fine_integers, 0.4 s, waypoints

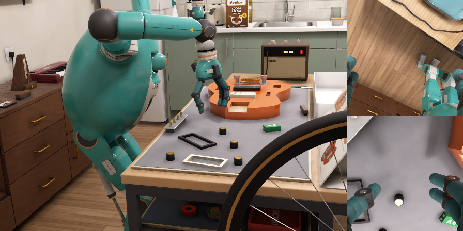R 396 -420 944, 8 2 -100, 74 67 7, 67, tips 0 -42 145, 12 41 147, -12 42 147. L 289 452 1055, 0 0 -100, 34 -94 0, 126, tips 0 75 145, 12 -74 147, -12 -74 147. Base. Camera 468 -1771 1324, -14 95 -29, 99 13 -4
39552,-42029,94434,12503,28126,687,6661,0,-4250,14541,1152,4088,14653,-1151,4154,14691,28879,45229,105452,30896,5495,30,12610,0,7514,14545,1152,-7407,14654,-1152,-7407,14654,0,0,0

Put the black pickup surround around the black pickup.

36088,-54232,91493,13422,28242,508,6709,0,-4275,14541,1151,4203,14644,-1152,4191,14693,28888,45224,105469,30906,5471,33,12610,0,7513,14545,1151,-7407,14654,-1152,-7407,14654,-1,-17,1
